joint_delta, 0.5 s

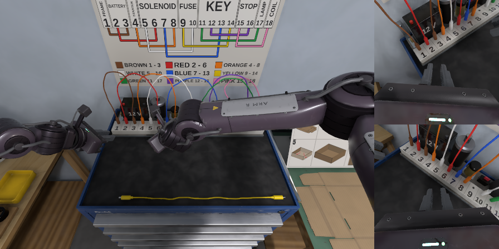R joints 94 13 -109 96 -41 -33 -61, 566 99 85, 62 34 -70, 63 -75 20, 18. L joints 99 78 -118 113 -26 -9 -105, 564 283 86, 64 -30 -70, -59 -78 -21, 18. Torso joints 832. Base. Head 0 46. Camera 137 3 585, 70 0 -72, 0 -100 0

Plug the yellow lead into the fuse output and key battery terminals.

R568654488659388607449500 L580474487581312469518500 B500500500
